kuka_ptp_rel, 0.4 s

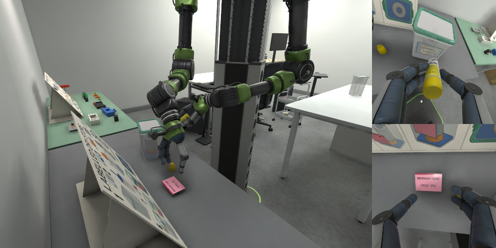R joints -19 8 82 36 -59 115, 544 -6 77, 15 4 -99, -32 -94 -9, 66, tips 0 -42 145, 12 41 147, -12 41 147. L joints -39 -22 104 -106 53 -134, 321 -113 132, 46 -62 -64, -60 -75 29, 16, tips 0 16 144, 12 -17 146, -12 -15 145. Torso joints 759. Base. Camera 989 316 457, -79 -48 -39, -51 86 -1

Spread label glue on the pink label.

R: PTP_REL {A1 -0.53, A2 6.81, A3 -11.25, A4 -1.95, A5 0.90, A6 5.03}
R: GRIP(66.7)
L: PTP_REL {A1 9.57, A2 0.52, A3 -1.55, A4 11.66, A5 8.47, A6 4.22}
L: GRIP(1.0)
